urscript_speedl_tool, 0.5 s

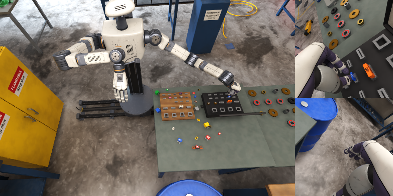R -159 799 509, 0 100 0, 5 0 -100, 96, tips 15 -12 123, 21 106 124, 4 106 125, -13 107 122, -28 104 102. L 577 1042 625, 0 100 0, -100 0 -5, 0, tips 15 -38 124, 16 -56 125, 6 -44 74, -10 -40 66, -21 -39 60. Base. Camera 2019, -3 86 50, 100 4 0

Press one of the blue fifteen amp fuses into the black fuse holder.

speedl(in_tool([0.000, 0.000, 0.000, 0.00, 0.00, 0.00]), a=5) # right
rq_move(0) # right
set_thumb([0.000, 0.000, 0.000]) # right
set_index([0.000, 0.000, 0.000]) # right
set_middle([0.000, 0.000, 0.000]) # right
set_ring([0.000, 0.000, 0.000]) # right
set_little([0.000, 0.000, 0.000]) # right
speedl(in_tool([0.001, -0.001, 0.064, -0.03, -0.04, 0.00]), a=5) # left
rq_move(255) # left
set_thumb([0.000, 0.000, 0.000]) # left
set_index([0.000, 0.000, 0.000]) # left
set_middle([0.000, 0.000, 0.000]) # left
set_ring([0.000, 0.000, 0.000]) # left
set_little([0.000, 0.000, 0.000]) # left
set_base([0.000, 0.000, 0.000])
